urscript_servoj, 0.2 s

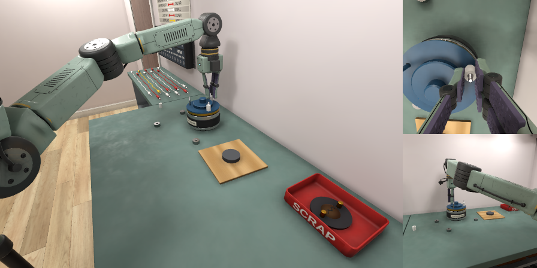R joints -34 107 89 57 76 100 -97, 866 52 116, 0 0 -100, 95 -30 0, 13. Torso joints 586. Base. Camera 319 -465 403, 58 61 -54, 71 -70 -4
servoj([-0.6008, 1.8742, 1.5615, 0.9993, 1.3208, 1.7392, -1.6872])
rq_move(226)
set_torso([0.586])
set_base([0.000, 0.000, 0.0000])

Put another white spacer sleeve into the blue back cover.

servoj([-0.5993, 1.8757, 1.5617, 0.9963, 1.3189, 1.7430, -1.6860])
rq_move(235)
set_base([0.000, 0.000, 0.0001])
